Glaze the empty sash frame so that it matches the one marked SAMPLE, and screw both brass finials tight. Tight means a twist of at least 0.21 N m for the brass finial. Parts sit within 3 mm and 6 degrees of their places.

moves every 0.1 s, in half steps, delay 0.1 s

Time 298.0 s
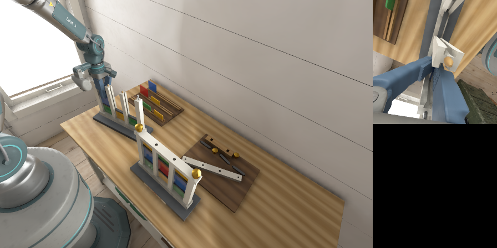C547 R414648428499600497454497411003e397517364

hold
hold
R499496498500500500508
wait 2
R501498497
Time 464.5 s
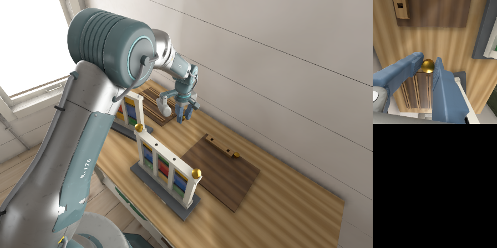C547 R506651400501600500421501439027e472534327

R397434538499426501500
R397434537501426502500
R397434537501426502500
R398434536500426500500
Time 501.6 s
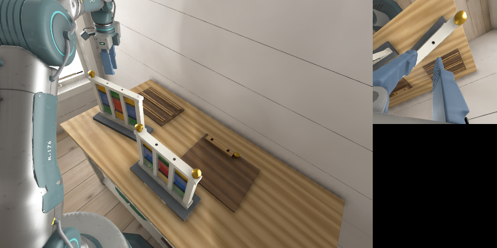C547 R435609427499600500489500599040e439533332

R616546455498442500500
R616548454498444499500
R616546455501446498500
R613548454501446498500
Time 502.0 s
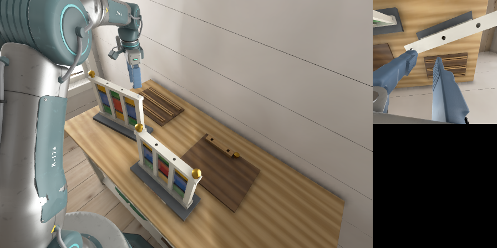C547 R458618419499600500451500587040e449529327

R615548454500446497500
R616548454500446497500
R615548455500446497500
R615548455499446498500
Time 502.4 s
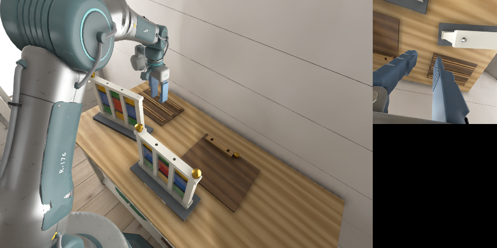C547 R482629410499600500422499562040e459528324

R614548455499446498500
R614548455499446498500
R615548454499446498500
R616550455499446498500
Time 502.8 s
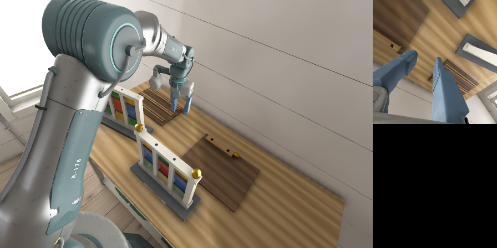C547 R505639401499600500404499528040e470531323

R616548455502446498500
R614548455500448498500
R614548456500448498500
R612550458500446498500
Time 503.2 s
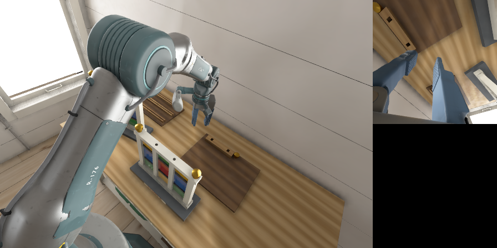C547 R528649392499600500400499491040e483537323

R612548456500446498500
R613548456499446498500
R615548455499446497500
R612550457501446498500
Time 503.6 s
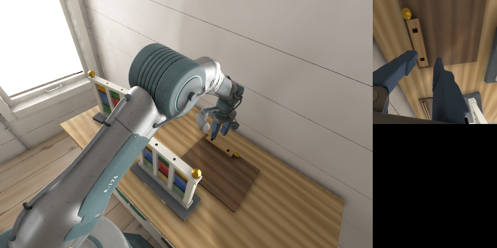C547 R552660384499600500411499454040e497547322

R611546457501448498500
R602544461500450497500
R581534470500460497500
R555524478500472497500
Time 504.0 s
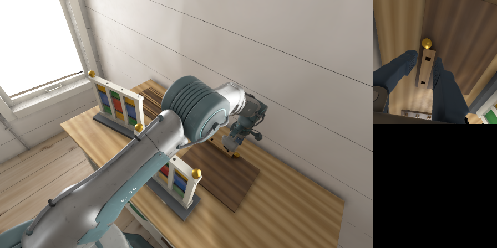C547 R574670375499600499434499425040e511560320

R529508488500486497500
hold
hold
hold
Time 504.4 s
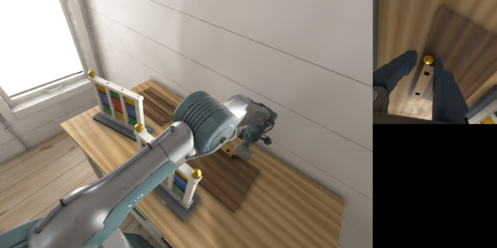C547 R582674372499600500444499417040e515566319

hold
R497498499
hold
R494498502
hold
R494496502
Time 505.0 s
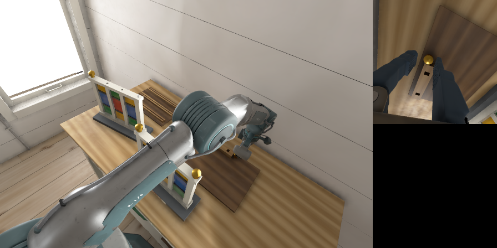C547 R582674372500600500444499417040e515566319

hold
hold
hold
R497512499
R497528499
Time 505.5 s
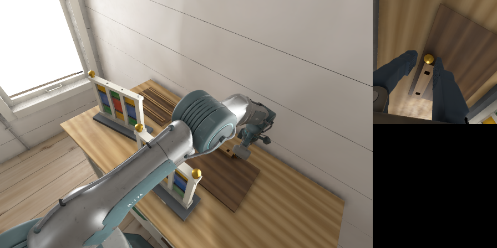C547 R582674373500600500444500417040e515566319

R497542499
R498544501502500499500
R498540501
R497532499
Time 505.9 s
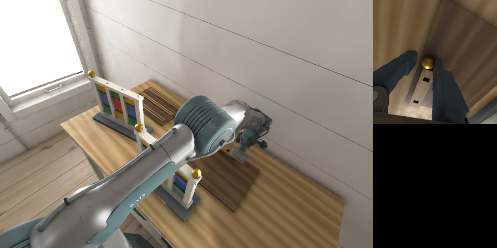C547 R582682373500600500444500417040e516570320

R498516501
hold
hold
R496498498500500500460
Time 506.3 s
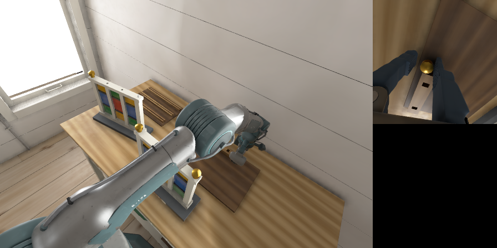C547 R582686373500600500444500417040e517573321

hold
hold
R497496499
hold
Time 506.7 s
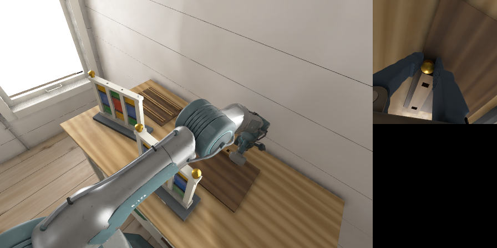C547 R582686373500600500444500417027e517573321

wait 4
R499494498
hold
hold
hold
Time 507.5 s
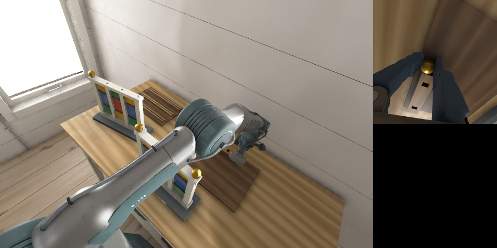C547 R582686373500600500444500417027e517573321

R496476501
R493452500
R477422506
R456410510500496500500
R435418518499478498500
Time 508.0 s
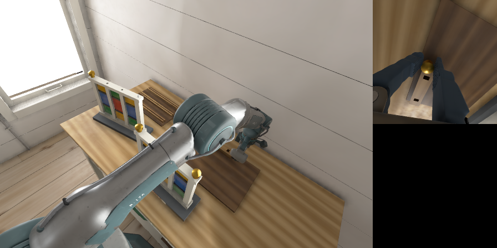C547 R581678373500600500444500417027e515567320

R420440520498458501500
R405452524498448501500
R396450528500450500500
R390446530500452500500
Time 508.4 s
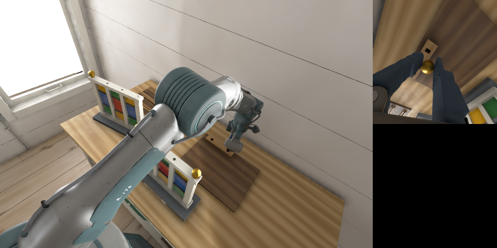C547 R566665378500600500465500406027e505552320

R388446529498452501500
R389448529498452502500
R388448529500452502500
R390448527500452502500
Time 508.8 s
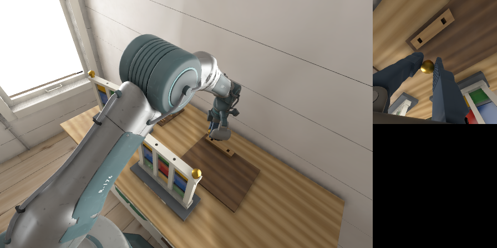C547 R543655384501600500499500400027e491540321

R390448528500454502500
R390448529500454502500
R390448529500452502500
R389448528500452500500
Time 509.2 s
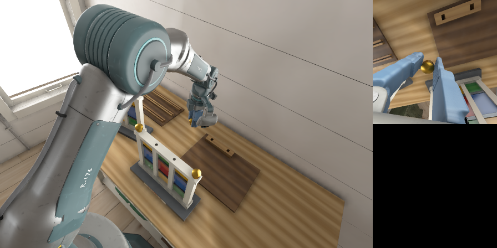C547 R521645390501600500532500405027e478531319

R390448528500454500500
R389448529499454502500
R391448529501452503500
R392448528500452503500
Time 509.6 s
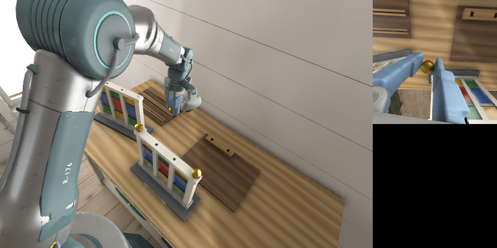C547 R499635396501600500561499421027e466525318

R393448527501454501500
R394450526500456500500
R401454526500458500500
R424462519499466503500
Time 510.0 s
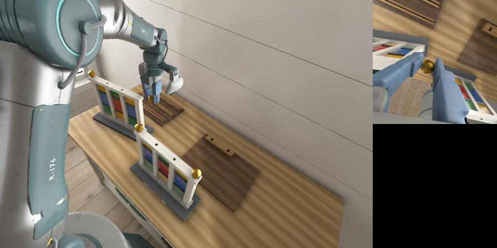C547 R477625402501600500584499445027e455522316

R449474510499478503500
R475486503501488502500
hold
hold
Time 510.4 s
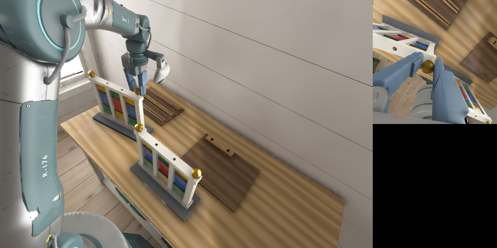C547 R465620405500600500592500461027e451521316

hold
R501496497
hold
R503496497
hold
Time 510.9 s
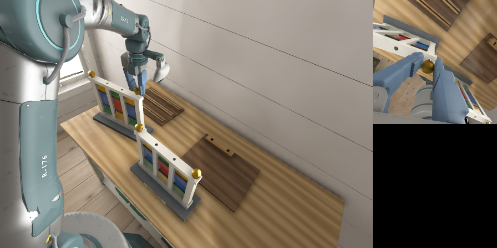C547 R465619405500600500592500462027e451521316

hold
hold
R500504496500502500500
R500512496
R500514496
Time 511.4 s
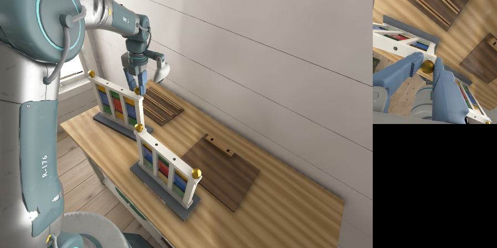C547 R465620405500600500592500461027e451521316

R501510497
R501504497
hold
hold
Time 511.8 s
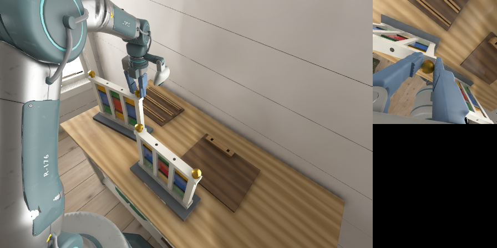C547 R465623405500600500592500461027e451522317

R500498496
R500500496501508502500
R500500489501548502500
R497500484501594502500
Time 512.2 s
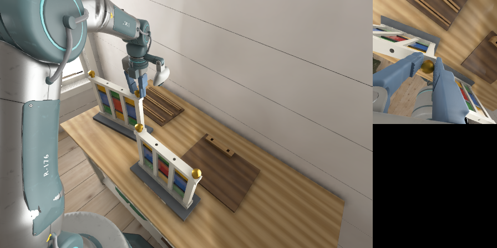C547 R465623405500600500590500456027e451522317

R494500482501620502500
R492500483500624503500
R489500485499624502500
R488500488499626502500
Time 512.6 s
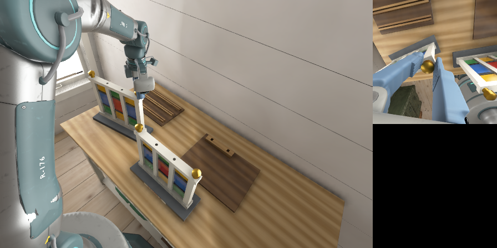C547 R464623402500600501529501404027e450520315

R485500491500626502500
R484500495500624504500
R485500498501624504500
R485500501501624502500
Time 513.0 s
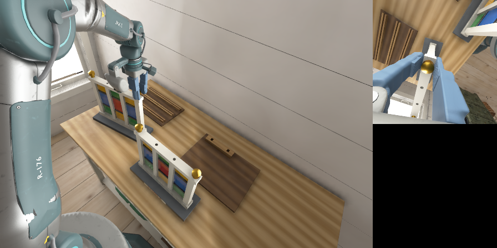C547 R461623401501600500444500417027e449520314

R487500503500626503500
R488500506500626503500
R491500509501624503500
R494500511502624502500
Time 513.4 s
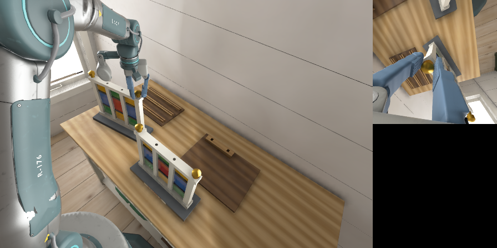C547 R458623402501600499400501491027e448520315

R498500512502626502500
R501500512503626503500
R505500511504624503500
R508500509503624503500
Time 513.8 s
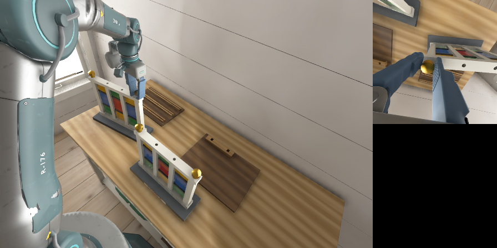C547 R458623406501600499429501571027e448522318

R511500509502626501500
R513500506502626501500
R516500502504626501500
R516500500502626500500
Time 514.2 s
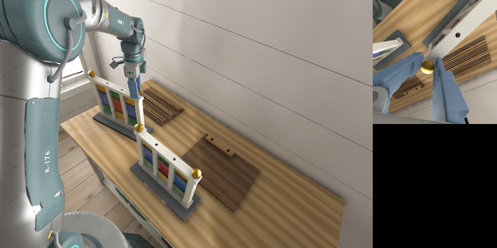C547 R460623408500600499510501600027e449523320

R518500496502626500500
R516500492502624499500
R514500489502624499500
R513500488501618498500
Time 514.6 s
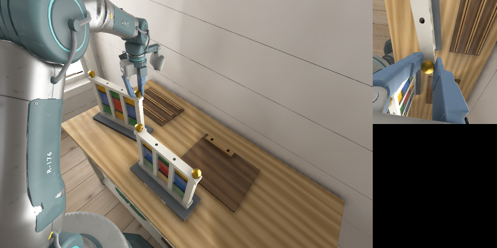C547 R463623408499600500583501556027e450524320

R508500489500576500500
R504500493500530500500
hold
R501500496
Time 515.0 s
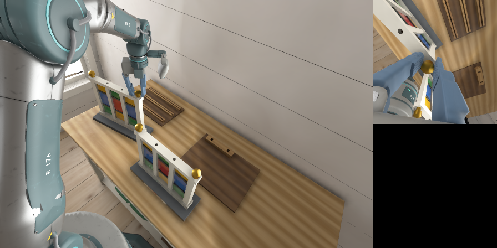C547 R465623407499600500599501514027e451523319

hold
R501496496500500500500
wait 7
R501496496500500500511
hold
hold
hold
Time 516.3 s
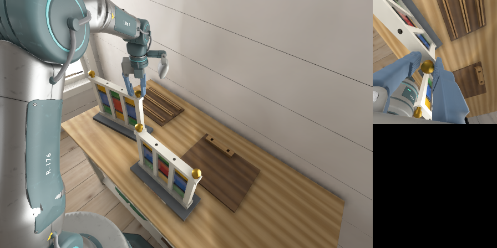C547 R465623407499600500599501513038e451523319

R500498498500488500500
R502498498500446498500
R504498501500402498500
R499496504500378500500
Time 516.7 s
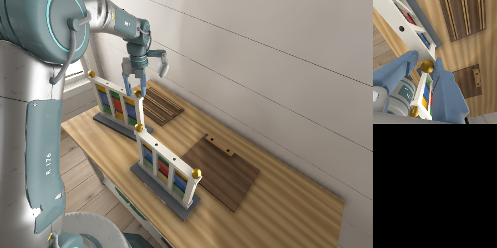C547 R465623407500600500596500528038e451523319

R492496507500376500500
R484498507500376500500
R481498504502374499500
R482496499502374499500
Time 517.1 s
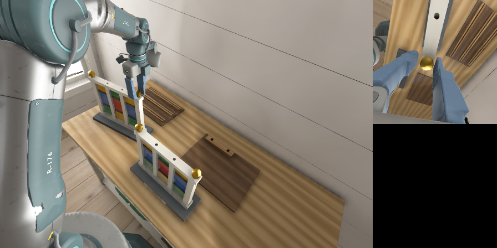C547 R463623408500600499542501591038e450524320

R483496495500376500500
R482496492500376500500
R484498490500374500500
R486496484500374500500
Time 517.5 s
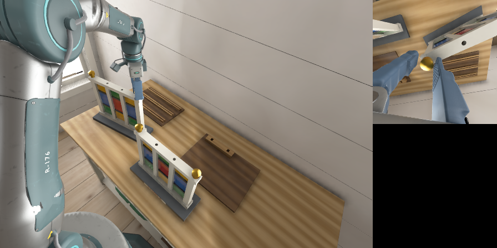C547 R460623408500600500456500590038e449523320

R490498481500376500500
R494498479500376500500
R497498479499376498500
R501496479500376498500
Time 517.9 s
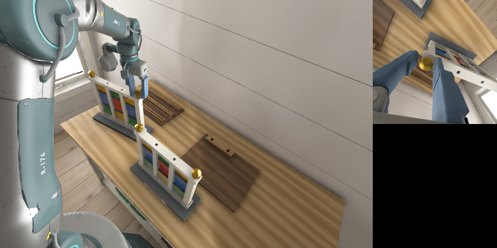C547 R457623405500600500403500523038e448522318

R504496478500374500500
R510496480500374500500
R513496482498376499500
R517498485500376497500
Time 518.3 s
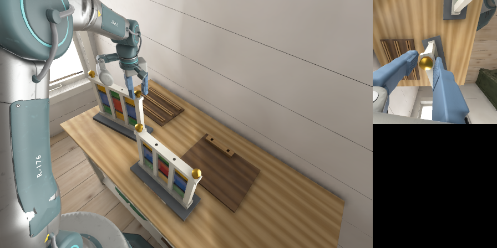C547 R458623402500600500421500439038e448520314

R518498490499376498500
R520498494499374498500
R520498497499374498500
R518498501500376500500
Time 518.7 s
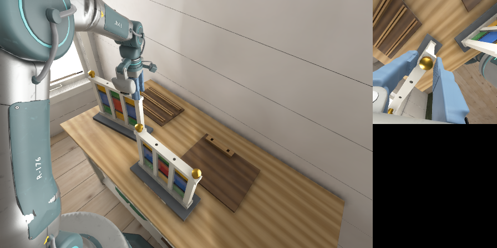C547 R461623400500600500497500400038e449519314

R517496505500376500500
R513498510501376498500
R509498511501386498494
R501496507501428499500
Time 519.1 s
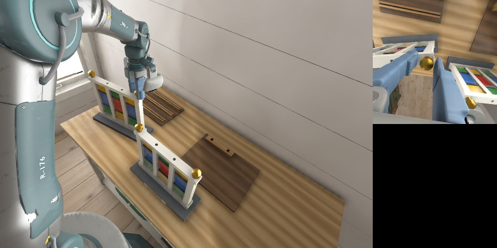C547 R465623402500600500575500434038e451520315

R498496504500472500462
hold
hold
hold
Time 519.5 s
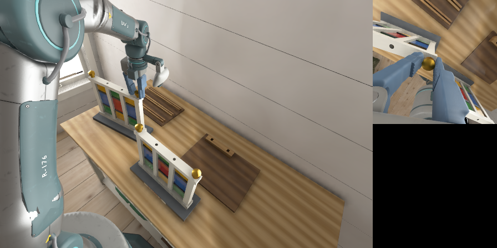C547 R465623403500600500592500461027e451521316

R498496496503512501500
R495496493503554501500
R492498488501598502500
R488498488501620502500
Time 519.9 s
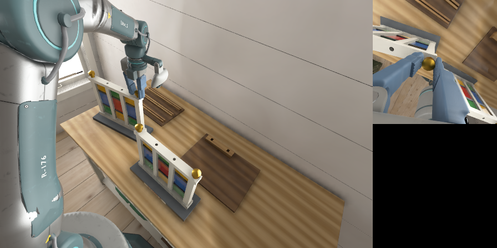C547 R464623403500600500585500448027e450521316

R488498490500624503500
R487498494501626503500
R486496497501626503500
R488496500502624502500
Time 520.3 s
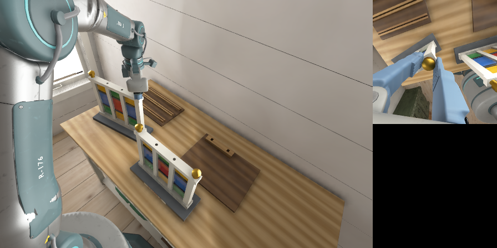C547 R462623401501600500516500401027e449520315

R488498503502624502500
R491498505502626501500
R492498507503626501500
R494496508503624503500
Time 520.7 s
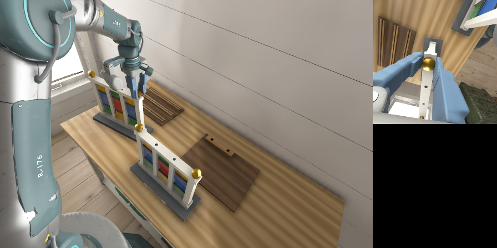C547 R459623402501600499434500425027e448520315

R497496508503624502500
R500498509502626501500
R502498509502626500500
R506498508502626502500
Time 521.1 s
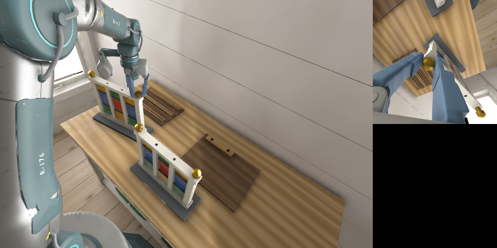C547 R458623405500600499400500503027e448521317

R508498506502626501500
R511498503501626502500
R513498503501624502500
R513498500502624501500
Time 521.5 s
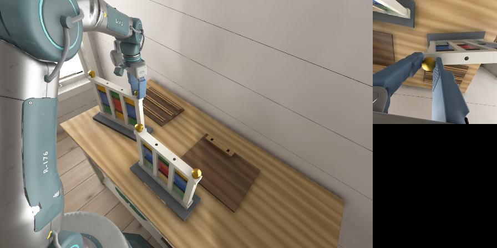C547 R460623407500600499439501580027e449523319

R513498495502626501500
R514498493502626500500
R512498492502626500500
R512498489502624501500
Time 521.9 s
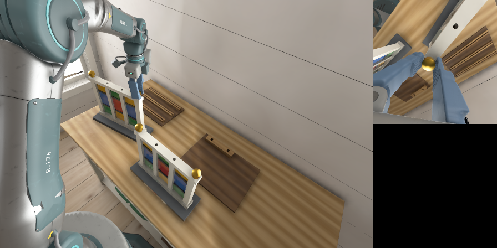C547 R462623408500600499523501597027e450523320

R509498487503624501500
R508498484502626499500
R505498484500614500500
R502498487500572500500
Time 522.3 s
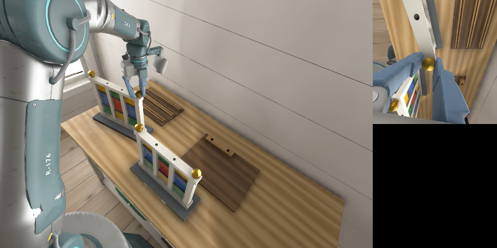C547 R465623406499600500590501544027e451522318

hold
hold
R499498496500500498511
hold
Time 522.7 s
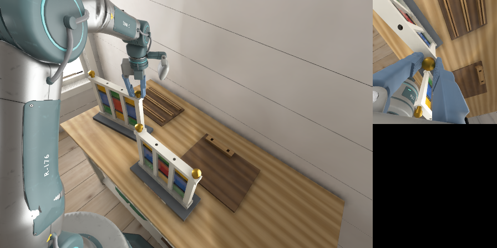C547 R465623405499600500599501513027e451522317

R499498496500498500500
hold
hold
R500496502500468498500
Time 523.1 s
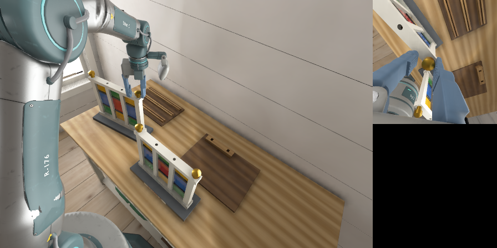C547 R465623405499600500599501513038e451522317

R503496510500422498500
R499496516500386500500
R495498513500374500500
R487498508500374500500
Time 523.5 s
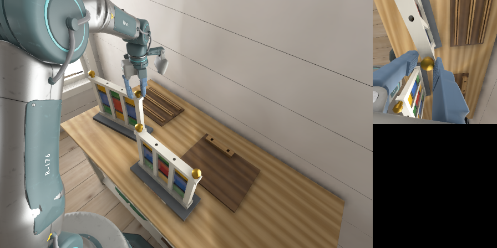C547 R465623407500600500583500556038e451523319

R483496505500376500500
R480496502500376500500
R483496499502374499500
R481498494502374500500
